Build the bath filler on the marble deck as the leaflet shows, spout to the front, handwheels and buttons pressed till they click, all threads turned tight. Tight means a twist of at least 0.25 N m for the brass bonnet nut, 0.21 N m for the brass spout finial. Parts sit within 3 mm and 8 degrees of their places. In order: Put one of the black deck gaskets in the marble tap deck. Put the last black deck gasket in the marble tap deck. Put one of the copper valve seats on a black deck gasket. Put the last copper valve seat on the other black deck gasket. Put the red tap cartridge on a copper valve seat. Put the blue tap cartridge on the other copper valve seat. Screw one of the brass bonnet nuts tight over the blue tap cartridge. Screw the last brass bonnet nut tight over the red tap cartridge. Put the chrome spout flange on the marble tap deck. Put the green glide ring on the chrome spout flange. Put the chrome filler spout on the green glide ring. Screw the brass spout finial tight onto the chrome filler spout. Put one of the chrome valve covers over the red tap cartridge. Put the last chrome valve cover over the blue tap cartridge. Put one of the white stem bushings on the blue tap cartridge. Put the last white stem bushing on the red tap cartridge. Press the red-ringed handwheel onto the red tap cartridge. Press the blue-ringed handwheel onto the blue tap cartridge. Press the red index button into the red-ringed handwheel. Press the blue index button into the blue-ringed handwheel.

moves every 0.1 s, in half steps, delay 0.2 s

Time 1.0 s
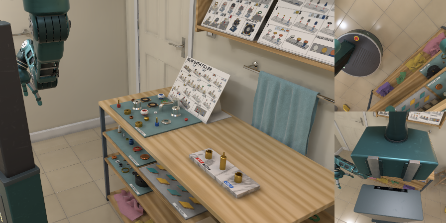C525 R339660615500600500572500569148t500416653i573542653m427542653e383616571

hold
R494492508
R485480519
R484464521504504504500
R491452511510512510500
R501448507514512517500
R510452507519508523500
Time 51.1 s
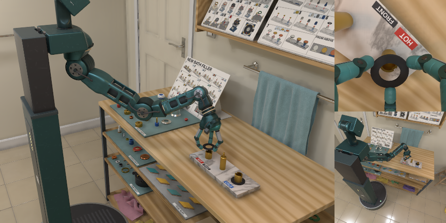C525 R551702590500600500431500572053t500465652i530517652m470517652e478667611

R500500503
hold
R501500504
hold
hold
hold
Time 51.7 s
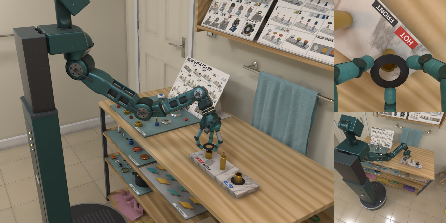C525 R551702590500600500431500572053t500465652i530517652m470517652e477667611

R499510499
R500520497
R500524497
R499518499
R499510499
hold
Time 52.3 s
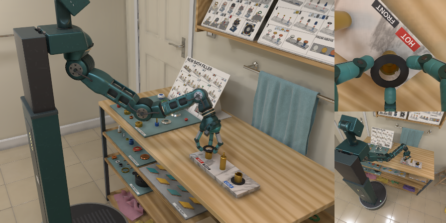C525 R551705590500600500431500572053t500465652i530517652m470517652e477668611

R500500500
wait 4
R499500499
hold
hold
hold
R500506500
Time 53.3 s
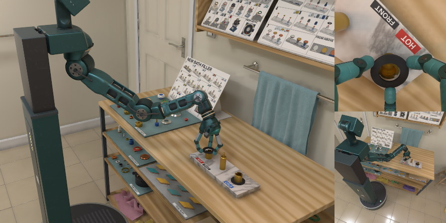C525 R551707589500600500431500572053t500465652i530517652m470517652e476669611

R501512501
R501518501
R503520500
R500524500t500502500i497499500m503500500
R500522500t500501500i498499500
R500518500t500501500i498499500
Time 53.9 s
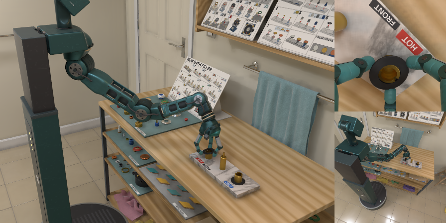C525 R551710590500600500431500572052t500467652i530517652m470517652e476670611

R500514500
Rt500499500i501501500m499501500
Rt500494500i505503500m495503500
Rt500491501i507504501m492504501
Ri506504501
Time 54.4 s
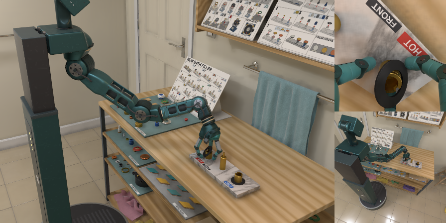C525 R551714589500600500431500572048t500468652i528516652m472516652e475671611

Rt500496500
Ri502501500
hold
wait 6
R503500500500486500500
R503500500500470500500
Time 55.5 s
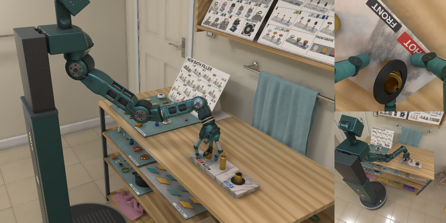C525 R551714589500600500431500572066t500459652i536521653m465520653e475671611

R501500499501462499500
R501500499501460499500
R503500500500462500500
R501500501500468500500
R500500500500480500500
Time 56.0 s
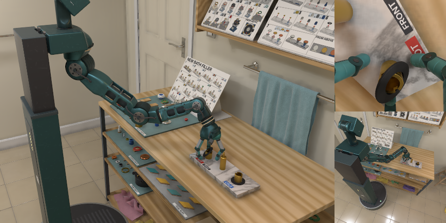C525 R552714589500600500416500554066t500459652i536521653m465520653e474673609

hold
R500500500
Rt500503500i497498500m503498500
Rt500505500i495497500m505497500
hold
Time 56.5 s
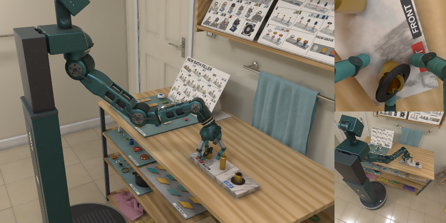C525 R552714589500600500408500540065t500459652i536521653m465520653e473673608

Rt500505500i495497500m504497500
Ri496498499m504497499
Rt500513496i483490494m517490494
Rt500522492i472484487m528484487
Rt500499501i502501501m497502501
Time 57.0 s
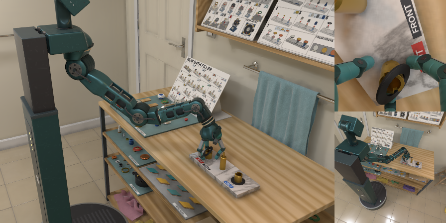C525 R552714589500600500408500540050t500466652i529517652m472516652e473673608

Ri510506504m489506504
R501492499t500487504i512507503m487508504
R500490500t500495501i506504501m493504501
R500486500i501501500m499501500
R500486500
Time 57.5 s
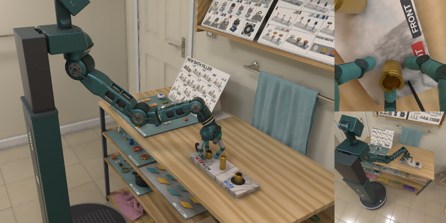C525 R552713589500600500408500540051t500467652i529517653m471517653e473673608

R500488500
R500490500
hold
hold
hold
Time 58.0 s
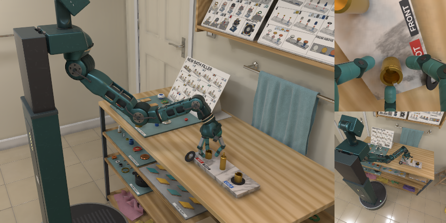C525 R552710589500600500408500540051t500466652i529517653m471517652e474672608

R500484500
R496468501
R476460506500504500500
R449466513500508500500
R429478518500510500500
R419492519501512501500
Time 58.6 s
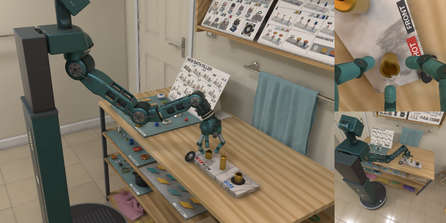C525 R550705590500600500409500541051t500466652i529517653m471517652e474672608

R413500519501514501500
R415504521500512503500
R423514518500510503500
R437524515500510503500
R463528508
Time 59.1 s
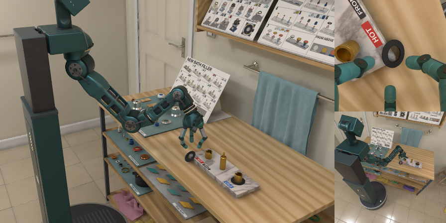C525 R530702594501600500413501550051t500466652i529517653m471517652e462685612

R487526504
R499516501
R500506500
hold
hold
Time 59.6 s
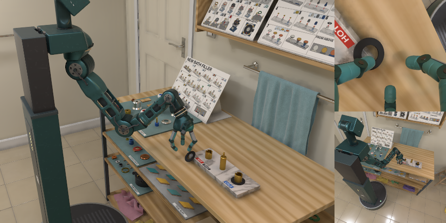C525 R522708597500600500416500554051t500466652i529517653m471517652e455691614

hold
R500516500
R500530500
R500540500
R500538500
R497530500
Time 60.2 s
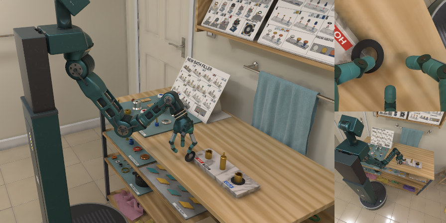C525 R522711596500600500416500554051t500466652i529517653m471517652e454692614

R493522498
R490516496
R485512495
R478510494
R473508492t500501500
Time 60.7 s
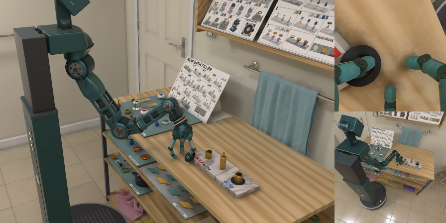C525 R521718596500600500416500554051t500466652i529517653m471517652e450694614

R473502498
R472502508
R471500516
R470500520
R471500522
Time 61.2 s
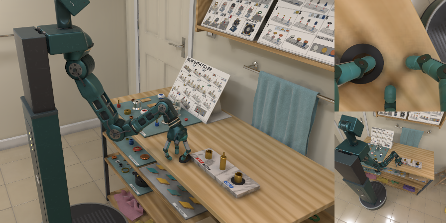C525 R515719596500600500416500554051t500467652i529517653m471517652e445697614

R471502522
R476502518
R481498515
R494486506
R506470497
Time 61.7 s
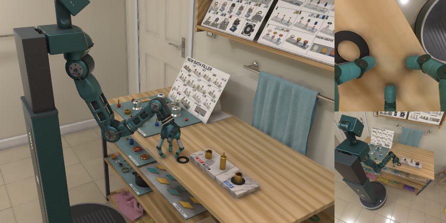C525 R507719601500600500416500554051t500467652i529517653m471517652e439700617

R520446486
R530428480
R534424478
R530430480
R523446484
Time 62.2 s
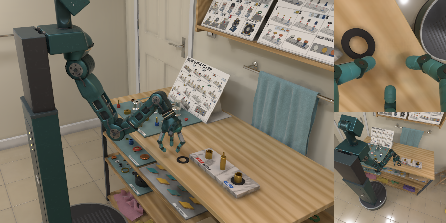C525 R510709599500600500416500554050t500467652i529517653m471517652e446696615

R513468490
R506486497
hold
hold
hold
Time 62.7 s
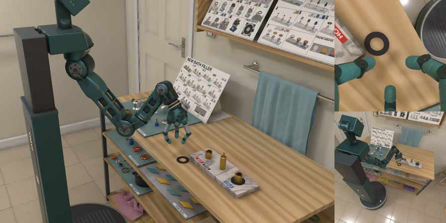C525 R515698596500600500416500554050t500467652i529517653m471517652e457689613

Rt500497501i502501501m498501501
Rt500485504i512507504m488507504
Rt500467504i528516504m472516504
Rt500459501i537522500m463522500
Rt500465496i532519496m468519496
Rt500479495
hold
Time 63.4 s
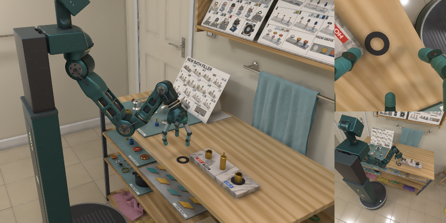C525 R515698596500600500416500554108t500436657i554531657m446531657e457689613

hold
Rt500499500
Rt500501501m501500500
R501500499t500514500i495497500m505497500
R501502499500502500500t500513500i490494500m510494500
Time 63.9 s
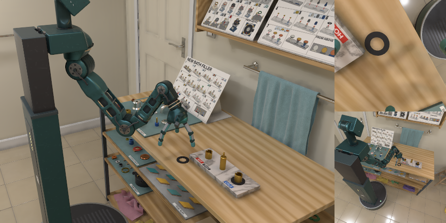C525 R515698596500600500416500554148t500415652i573542653m427542653e457689613

R504502499500504500500t500510500m510494500
R504504499500506500500t500506499i491495499m509495499
R506504497500508500500t500505500i491495500m509495500
R507504496500508500500t500505500i491495500m510494500
R507504496500508500500t500505500i490494500m511494500
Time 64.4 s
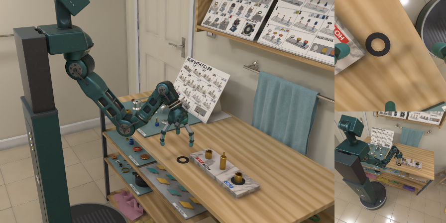C525 R516698596500600500417500556125t500430653i562536653m439535653e457689613

R509504497500510500500t500507500i490494500m510494500
R509504497500510500500t500507500i490494500m510494500
R507504496500510500500t500508500i490494500m510494500
R507504496500508500500t500508500i490494498m510494496
R507504496500508500500t500508500i490494493m510494491
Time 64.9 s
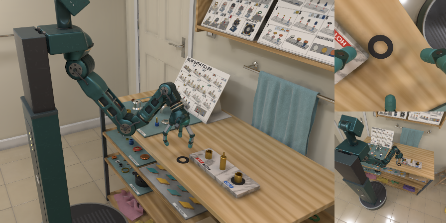C525 R517699595500600500422500562096t500439653i547527653m454527653e458689613

R507504496500510500500t500508500i491495490m505497495
R507506496500510500500t500510498i495497493m504498494
R507506499500508500500t500512493i498499496
R506506497499508499500i499500500m501500500
R507506496499510499500t500508501i490494496m510494496
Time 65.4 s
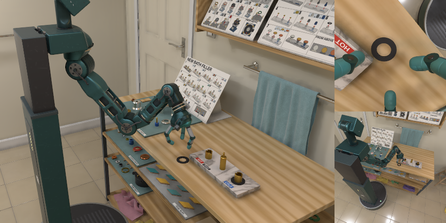C525 R519701594500600501427499569066t500452652i533519644m466519646e459688613

R507506496500510500500t500500499i500500499m500500499
R509506497500508500500t500504496i498499499m502499499
R507508496500508500500t500511493i492495496m508495497
R507510496500508500500t500501496i503502501m497502500
R506510497500508500500
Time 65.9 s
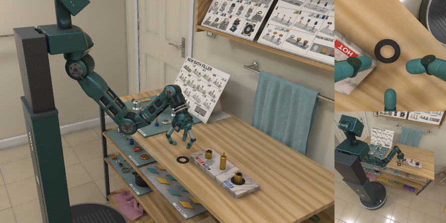C525 R521702593500600500433500574053t500462647i529517642m471517642e460687613

R504512499500506500500
R503512500i503502501m497502501
R500512500
R500510500
R500508500
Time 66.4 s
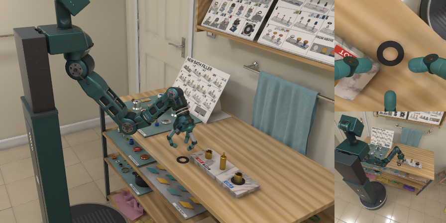C525 R523705592500600500437500578056t500464643i532518643m468518642e460687613

hold
R500502500
R500502500
hold
hold
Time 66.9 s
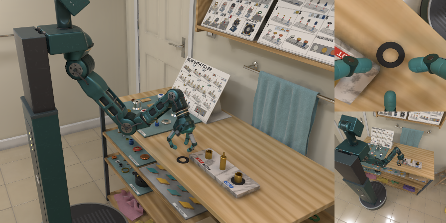C525 R523707592500600500437500578057t500464643i532518643m468518643e459688613

R500502500
R500512500
R500528500500502500500
R499546501
R500558500
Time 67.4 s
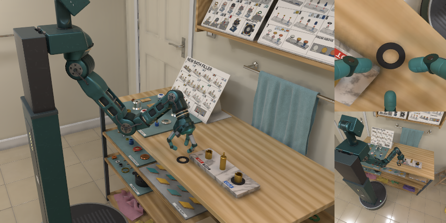C525 R523709592500600500437500578057t500464643i532518643m468518643e458688613

R500554500
R500542500
R500526500
R499518501
R500508500
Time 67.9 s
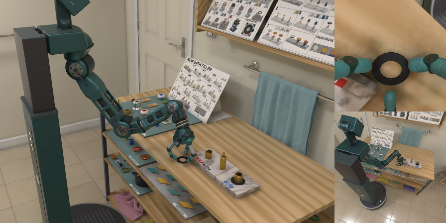C525 R523721592500600500438500578057t500464643i532518643m468518643e453692614

Rt500502497i498499496m502499496
R500506500t500505494i496498494m504498494
R500508500i496498495m504498495
Ri496498497m504498497
Rt500500501i499499500m501499500
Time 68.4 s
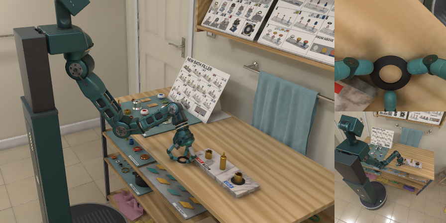C525 R523723592500600500438500578050t500467638i529517638m471517638e452693614

Rt500500504i496498499m504498499
Rt500503502i494497498m506497498
R500502500
hold
hold
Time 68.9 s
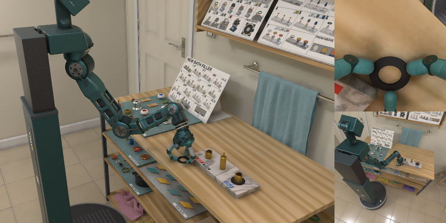C525 R523723592500600500438500578050t500466640i529516638m471517638e452693614

R500496500
R500486500
R499466499
R499448499
R499428499
R506418497t500504498i496497498m504497498
